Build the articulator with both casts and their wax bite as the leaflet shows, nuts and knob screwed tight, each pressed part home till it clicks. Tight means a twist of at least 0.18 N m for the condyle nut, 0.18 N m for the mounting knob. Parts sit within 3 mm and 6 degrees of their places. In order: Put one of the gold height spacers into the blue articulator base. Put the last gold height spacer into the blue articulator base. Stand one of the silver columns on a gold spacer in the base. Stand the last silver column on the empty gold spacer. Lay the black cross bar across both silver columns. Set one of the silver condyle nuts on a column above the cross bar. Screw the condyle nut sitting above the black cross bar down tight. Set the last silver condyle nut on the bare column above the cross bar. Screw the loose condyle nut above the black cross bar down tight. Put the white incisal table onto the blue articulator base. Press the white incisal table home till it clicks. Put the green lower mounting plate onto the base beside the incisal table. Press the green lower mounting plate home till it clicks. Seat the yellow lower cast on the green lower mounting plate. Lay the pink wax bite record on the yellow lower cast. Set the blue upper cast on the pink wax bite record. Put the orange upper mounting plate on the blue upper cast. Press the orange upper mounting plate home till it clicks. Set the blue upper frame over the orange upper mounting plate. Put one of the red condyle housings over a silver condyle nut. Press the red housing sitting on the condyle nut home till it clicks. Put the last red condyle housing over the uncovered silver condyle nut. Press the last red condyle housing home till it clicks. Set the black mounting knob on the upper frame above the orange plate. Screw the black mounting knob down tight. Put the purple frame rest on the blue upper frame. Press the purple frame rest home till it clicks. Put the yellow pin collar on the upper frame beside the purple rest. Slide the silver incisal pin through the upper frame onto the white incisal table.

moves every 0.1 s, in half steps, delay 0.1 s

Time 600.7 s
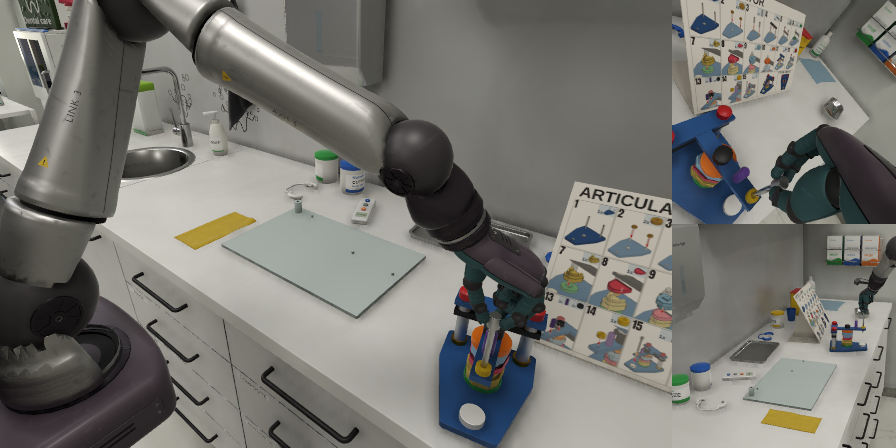C528 R548583351502600503599498487007t515535624i523556625m507559625r490543556l478542551e445494379

hold
Rt500506498i499498499m499495498
hold
hold
R499522499t500507498
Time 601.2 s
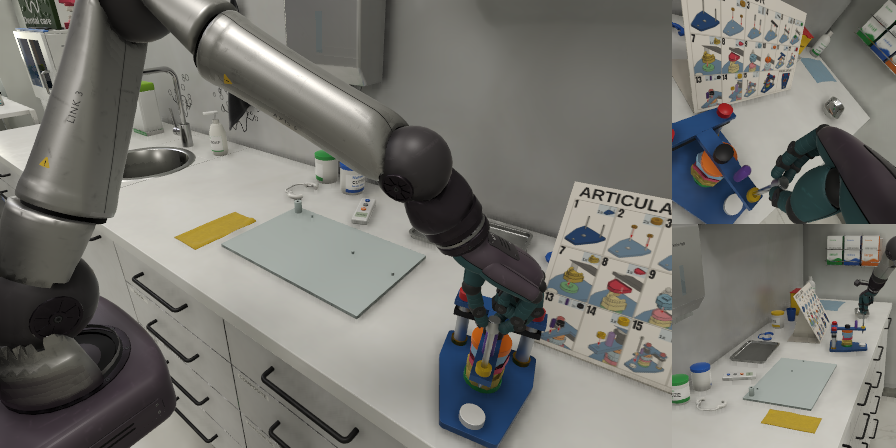C528 R548584351502600503599498487008t515535624i523557625m506559625r490543556l478542551e445494379

R499546499
R497568497
R497572497
R497560497
R496544498
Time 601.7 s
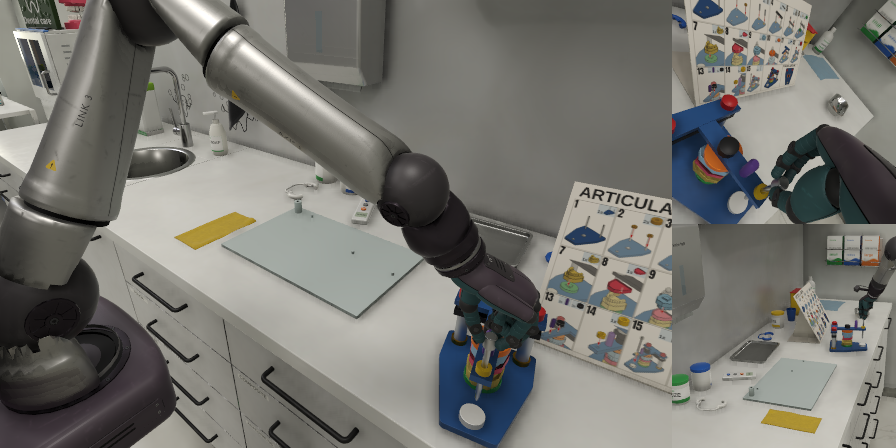C528 R548593351502600503599498487008t515535624i523557625m506559625r490543556l478542551e450495377

R497526500
R497512500
hold
hold
hold
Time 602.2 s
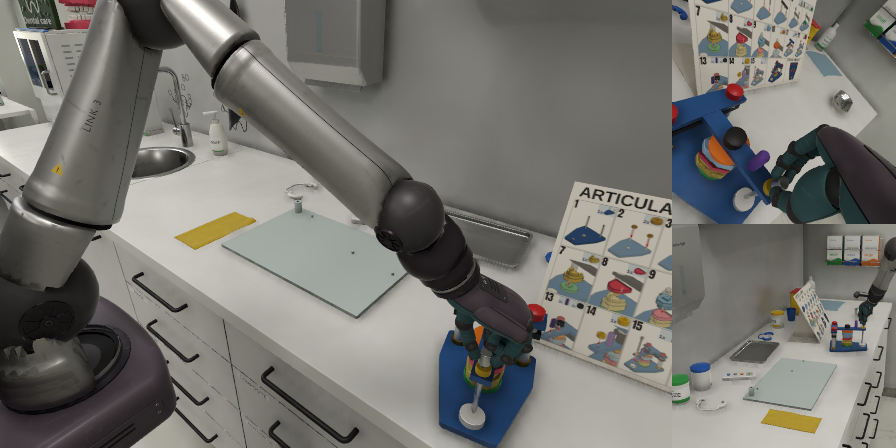C528 R548598351502600503599498487008t515535624i523557625m506559625r490543556l478542551e451496375

Rt500504499i500499500m500498499
Rt500499500i500499500m500499500
Rt500498500i500502500m500502500
R499500499t500496500i500504500m500504500
Rt500492500i500510500m500509500r500499502l500499501
Rt500493500i500509500m500507500r500498505l500500503
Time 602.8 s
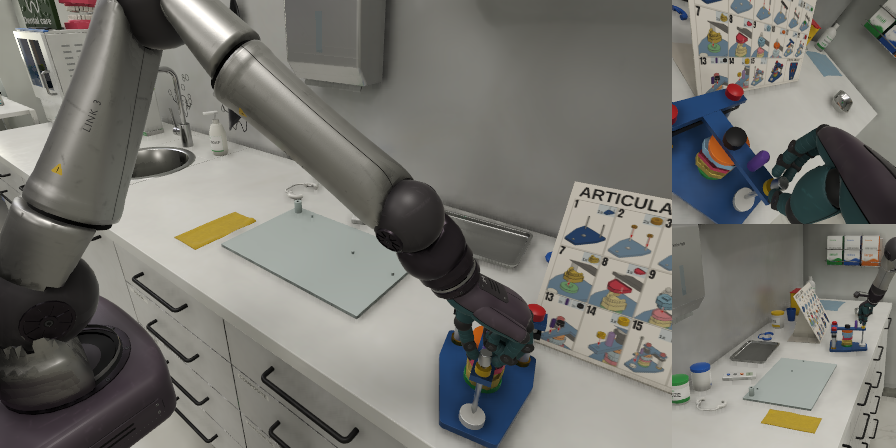C528 R548598351502600503599498487017t515530624i523561625m506564625r490543556l478542551e451496375

Rr500499504l500499504
Rr500497504l501497504
R499490499r500498504l501498505
R499476499
R496452498r500500502e475496517
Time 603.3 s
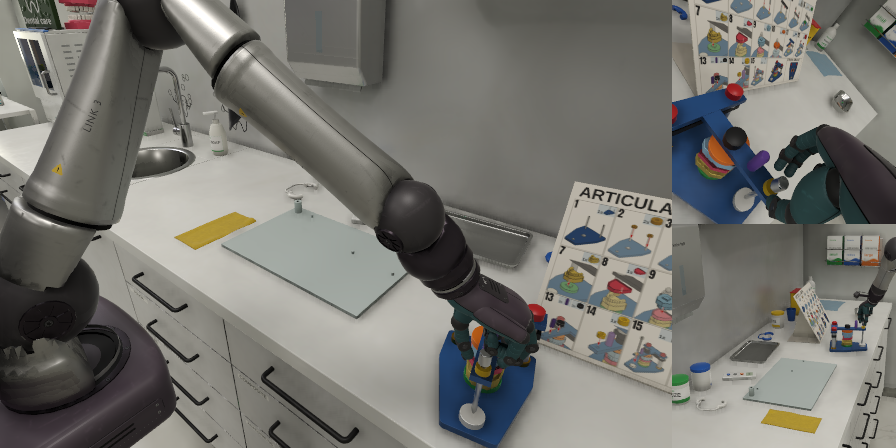C528 R548597351502600503599498487027t515525624i523567625m506568625r490540563l479539557e451496375

R494426500r500500502l500500502
R485400498
R472378496r500500502
R461372492
R458378492e418472492
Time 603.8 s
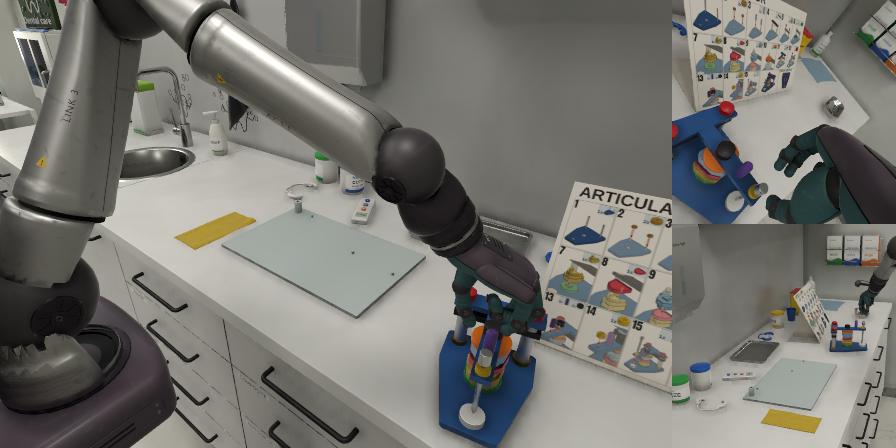C528 R545579351503600503599498487027t515525624i523567625m506568625r490540566l478539560e440492377

R464404492e438480494
R476440494
hold
hold
hold
